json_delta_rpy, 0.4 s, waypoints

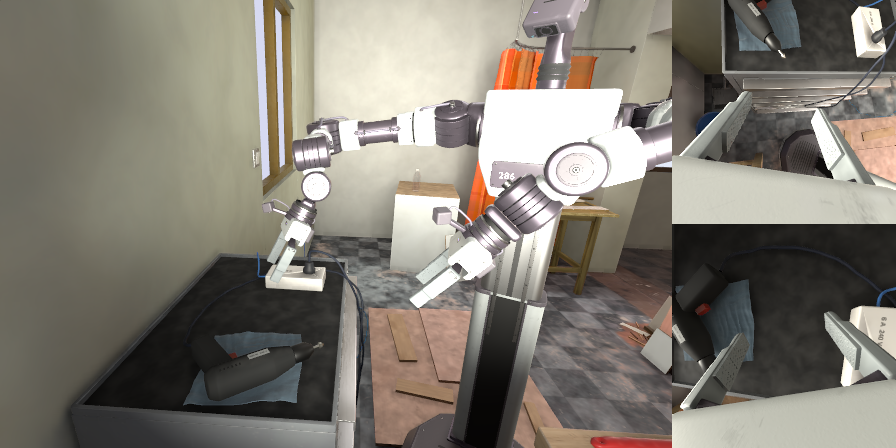R 457 -518 1093, 34 -33 -88, -72 -69 -2, 104. L 494 -145 1160, 11 -63 -77, -98 -18 0, 80. Camera 1059 -3 1463, -83 -47 -31, -50 87 2

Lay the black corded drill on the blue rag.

{"right": {"position": {"x": -134.1, "y": -97.3, "z": -40.9}, "rotation": {"roll": 9.6, "pitch": 10.3, "yaw": -17.2}}, "left": {"position": {"x": 0.0, "y": -0.2, "z": -0.1}}}
